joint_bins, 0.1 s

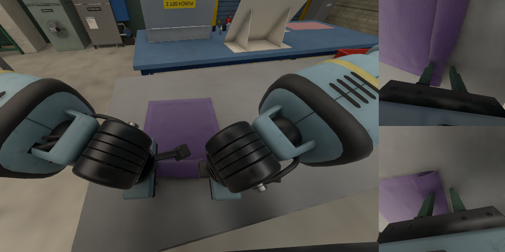R joints 146 24 -107 137 -98 76 23, 374 -75 20, 28 0 -96, -96 -1 -28, 38. L joints 142 27 -104 137 80 -80 20, 383 84 24, 28 0 -96, -96 0 -28, 38. Torso joints 281. Base. Head -3 48. Camera 230 -4 380, 67 -3 -74, -5 -100 0

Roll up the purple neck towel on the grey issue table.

128 128 128 128 128 128 128 87 128 128 128 128 128 128 128 88 128 128 128 128 128 128
